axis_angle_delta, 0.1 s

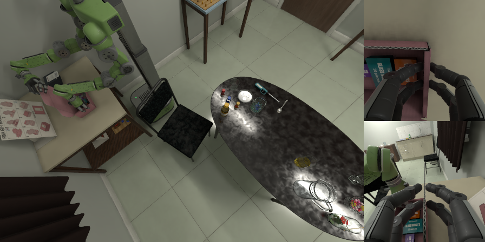R 632 -35 273, -6 94 -34, 99 1 -14, 5, tips 18 -11 147, 18 10 147, -18 11 147, -18 -9 147. L 505 112 62, 7 0 -100, 0 100 0, 5, tips 19 13 147, 18 -7 146, -18 -7 146, -18 14 145. Base. Camera 97 1104 1092, -12 -34 -93, -78 61 -13

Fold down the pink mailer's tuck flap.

right position: 0.0 0.0 0.0; gripper: 0.0; thumb: 0.0 0.5 0.0; index: 0.0 -0.4 0.0; middle: 0.0 -0.5 0.0; ring: 0.0 0.4 0.0
left position: 0.0 0.0 0.0; rotation: -0.37 -0.44 0.82 0.1; gripper: 0.0; thumb: 0.0 -3.3 -2.1; index: 0.0 3.8 -3.0; middle: 0.0 3.8 -2.9; ring: 0.0 -3.8 -2.5
base: 0.0 0.0 0.0
